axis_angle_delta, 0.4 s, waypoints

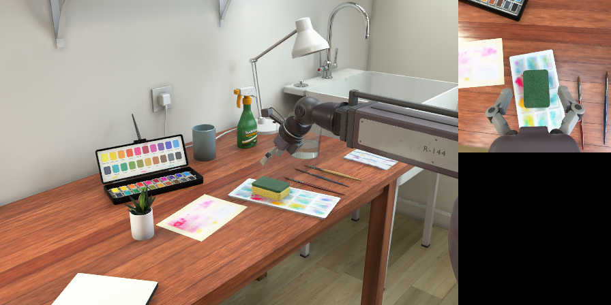R 581 -283 113, 55 -18 -82, -32 -95 -1, 70. Camera 296 933 613, 30 -89 -36, -95 -31 -2

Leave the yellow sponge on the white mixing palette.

done
